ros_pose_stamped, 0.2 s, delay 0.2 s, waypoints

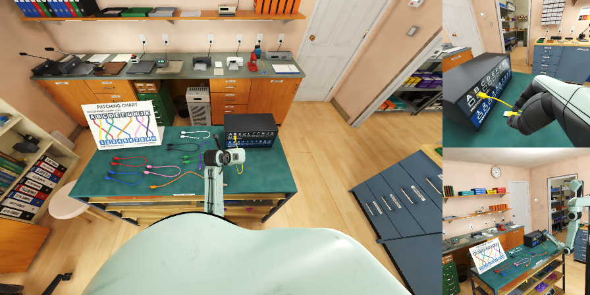R 485 -352 988, 55 -21 -81, -45 -89 -8, 1, tips 22 41 149, 22 69 150, 8 54 76, -14 52 67. Base. Head -31 52. Camera 94 -38 1677, 53 -32 -79, -51 -86 0
pose: {position: {x: 0.4845, y: -0.3517, z: 0.9882}, orientation: {x: 0.922, y: -0.235, z: 0.307, w: 0.036}}
gripper: {position: 0.0010}
thumb: {thumb_x: 0.0219, thumb_y: 0.0414, thumb_z: 0.1487}
index: {index_x: 0.0219, index_y: 0.0691, index_z: 0.1500}
middle: {middle_x: 0.0083, middle_y: 0.0539, middle_z: 0.0761}
ring: {ring_x: -0.0142, ring_y: 0.0519, ring_z: 0.0669}
base: {forward: 0.0000, left: 0.0000, turn_left: 0.000}
head: {pan: -0.539, tilt: 0.907}

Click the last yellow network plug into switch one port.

pose: {position: {x: 0.5288, y: -0.3712, z: 0.9342}, orientation: {x: 0.911, y: -0.272, z: 0.305, w: 0.049}}
gripper: {position: 0.0006}
thumb: {thumb_x: 0.0236, thumb_y: 0.0535, thumb_z: 0.1453}
index: {index_x: 0.0236, index_y: 0.0590, index_z: 0.1470}
middle: {middle_x: 0.0083, middle_y: 0.0539, middle_z: 0.0760}
ring: {ring_x: -0.0142, ring_y: 0.0520, ring_z: 0.0669}
base: {forward: 0.0001, left: 0.0000, turn_left: 0.000}
